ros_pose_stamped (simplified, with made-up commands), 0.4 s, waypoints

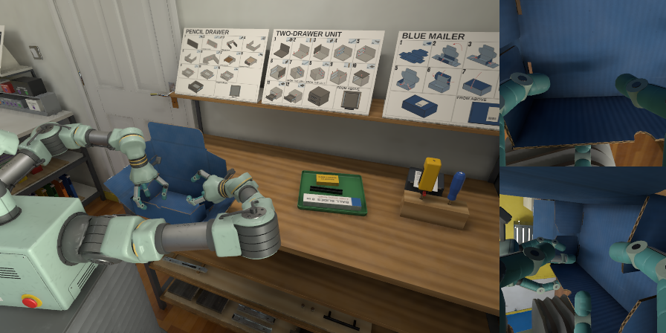R 400 -323 109, 44 80 -41, -45 -19 -87, 59, tips 0 -38 147, 33 18 147, -32 19 146. L 392 -149 70, -2 -7 -100, 23 -97 6, 71, tips 0 43 146, 37 -22 147, -38 -22 147. Base. Camera -417 -634 738, 84 12 -53, 11 -99 -4
right_pose: {position: {x: 0.3996, y: -0.3228, z: 0.1092}, orientation: {x: -0.771, y: 0.332, z: -0.053, w: 0.541}}
right_gripper: {position: 0.0593}
right_thumb: {thumb_x: 0.0000, thumb_y: -0.0380, thumb_z: 0.1467}
right_index: {index_x: 0.0327, index_y: 0.0181, index_z: 0.1467}
right_middle: {middle_x: -0.0324, middle_y: 0.0190, middle_z: 0.1462}
left_pose: {position: {x: 0.3916, y: -0.1488, z: 0.0703}, orientation: {x: 0.992, y: 0.117, z: -0.015, w: 0.034}}
left_gripper: {position: 0.0708}
left_thumb: {thumb_x: 0.0000, thumb_y: 0.0431, thumb_z: 0.1462}
left_index: {index_x: 0.0375, index_y: -0.0219, index_z: 0.1470}
left_middle: {middle_x: -0.0379, middle_y: -0.0219, middle_z: 0.1469}
base: {forward: 0.0000, left: 0.0000, turn_left: 0.000}

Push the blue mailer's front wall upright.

right_pose: {position: {x: 0.3930, y: -0.3266, z: 0.0987}, orientation: {x: -0.796, y: 0.242, z: -0.061, w: 0.551}}
right_gripper: {position: 0.0826}
right_thumb: {thumb_x: 0.0000, thumb_y: -0.0381, thumb_z: 0.1466}
right_index: {index_x: 0.0556, index_y: 0.0469, index_z: 0.1456}
right_middle: {middle_x: -0.0319, middle_y: 0.0190, middle_z: 0.1466}
left_pose: {position: {x: 0.3929, y: -0.1495, z: 0.0694}, orientation: {x: 0.992, y: 0.117, z: -0.015, w: 0.034}}
left_gripper: {position: 0.0684}
left_index: {index_x: 0.0379, index_y: -0.0217, index_z: 0.1468}
left_middle: {middle_x: -0.0343, middle_y: -0.0199, middle_z: 0.1467}
